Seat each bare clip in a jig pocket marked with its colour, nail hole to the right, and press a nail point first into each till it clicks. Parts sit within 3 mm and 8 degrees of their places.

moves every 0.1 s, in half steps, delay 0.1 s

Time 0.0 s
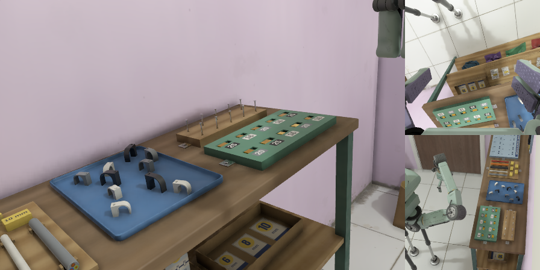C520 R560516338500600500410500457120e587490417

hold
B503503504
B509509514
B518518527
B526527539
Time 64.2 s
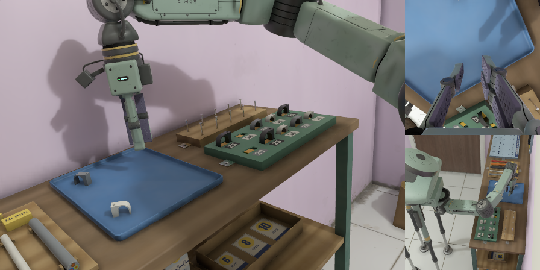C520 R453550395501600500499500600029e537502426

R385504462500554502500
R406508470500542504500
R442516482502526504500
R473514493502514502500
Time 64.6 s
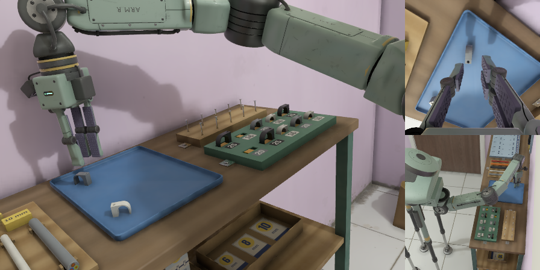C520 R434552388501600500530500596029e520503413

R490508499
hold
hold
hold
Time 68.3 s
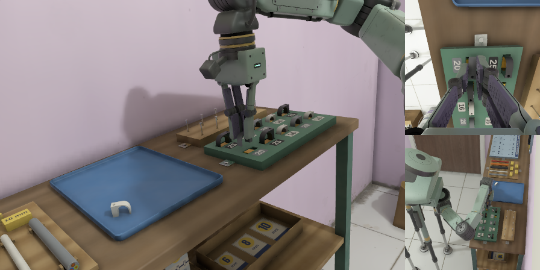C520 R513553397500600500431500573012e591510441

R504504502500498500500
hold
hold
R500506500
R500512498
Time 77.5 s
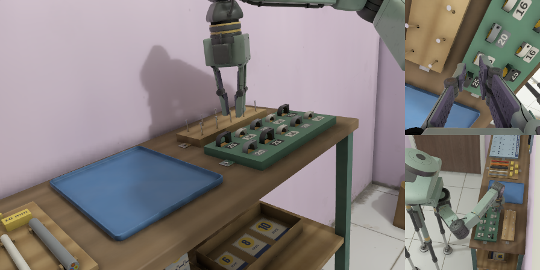C520 R507547421500600500599500485021e594505439

R477502509500396500500e471514509
R475500509500396500500e474506505
R477500509502394500500e476502503
R477502509500394500500e476502503
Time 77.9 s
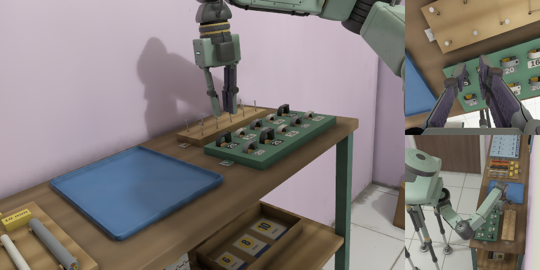C520 R502547423500600500581500559021e588508440

R477500509500394500500e480494500
R477500509500394502500e480502502
R477500509500392502500e478510504
R477502509500394500500e480500500
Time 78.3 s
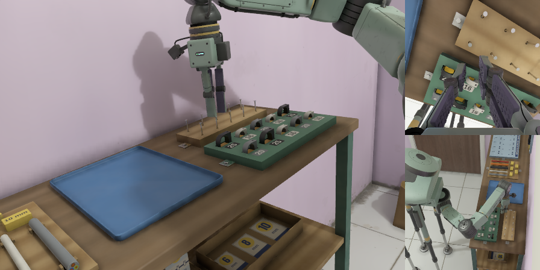C520 R497547425500600500514500599021e583509441

R477506509500398500500e478506502
R477520509500398502500e484504502
R479534508500408502500e488510503
R487532505500436500500
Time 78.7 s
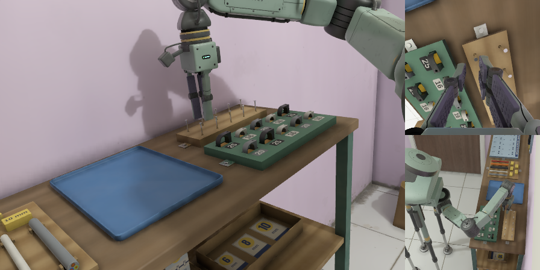C520 R492551427500600500444500583021e579510441

R492522503500462500500
R498512500500484500500
R500504500
hold
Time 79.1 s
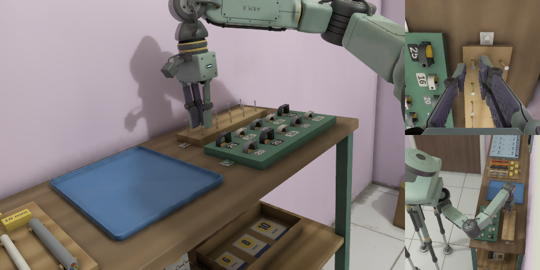C520 R491554427500600499430501572021e578513442

hold
R500500500500500502479
hold
hold
hold
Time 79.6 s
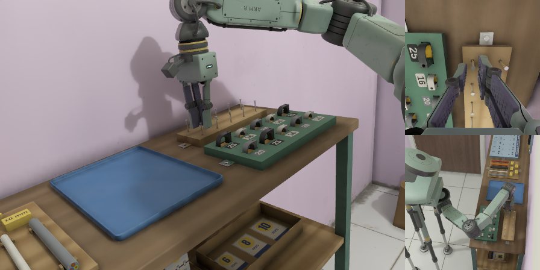C520 R491554428499600500430500572012e579513442

hold
hold
hold
hold
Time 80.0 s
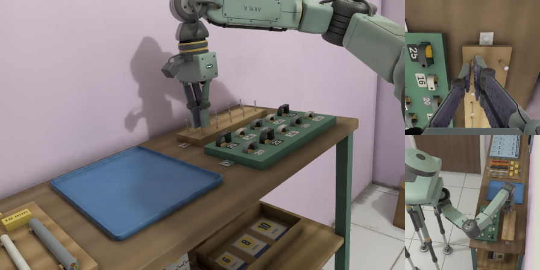C520 R491554427499600500430500572005e579513442

R500498500
R500488500
R500476500
R500456500
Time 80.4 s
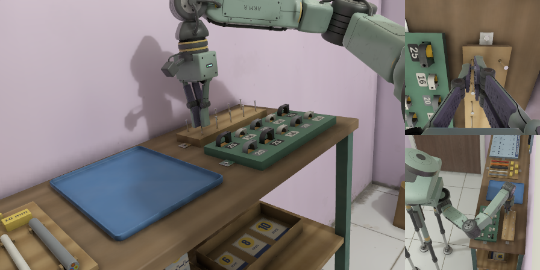C520 R491552427500600500430500572005e578512442

R506444495
R522456478
R542478457
R565494433
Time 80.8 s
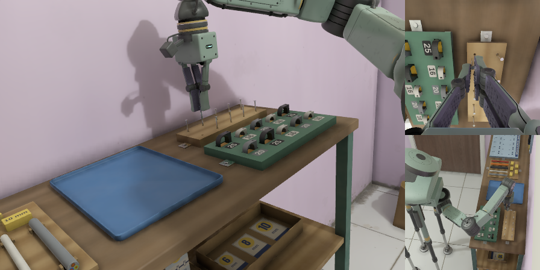C520 R494543424499600500430500572005e582507440

R580498417500500498500
R585502412
R576506421
R554512444
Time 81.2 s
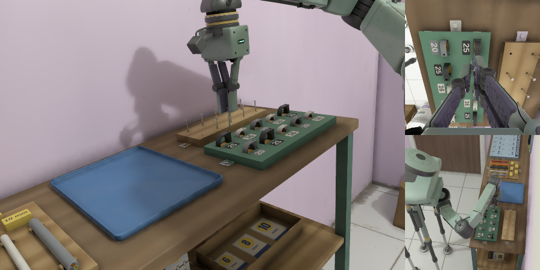C520 R511543407499600501430499572005e594506439

R531514469
R513512487
hold
hold
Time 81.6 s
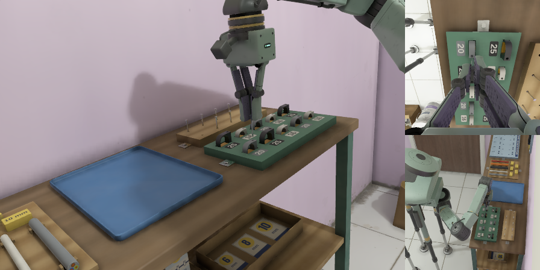C520 R517545401500600500430500572005e596506439

R500500500
hold
R500502498
R500506498
R500510498
R500514500
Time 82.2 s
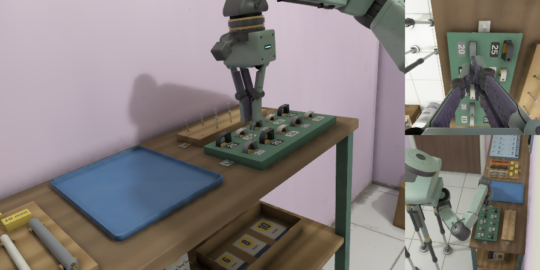C520 R517546400500600500430500572005e596507439

R500522500
R498528500
R498530500
R500524500
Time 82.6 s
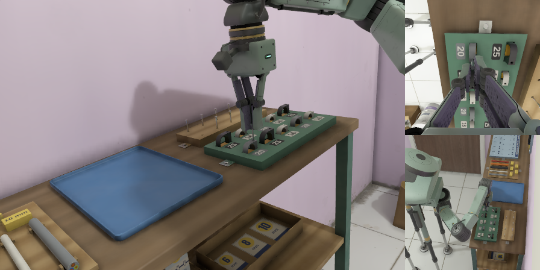C520 R517551400500600500430500572005e596509440

R502516500
R500516500
R500516502
hold
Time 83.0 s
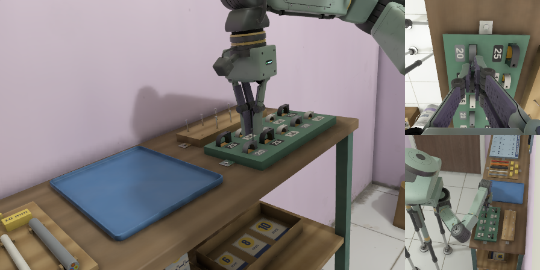C520 R517552400499600500430500572005e596510440

hold
hold
R500504500
R500496500
R500494500
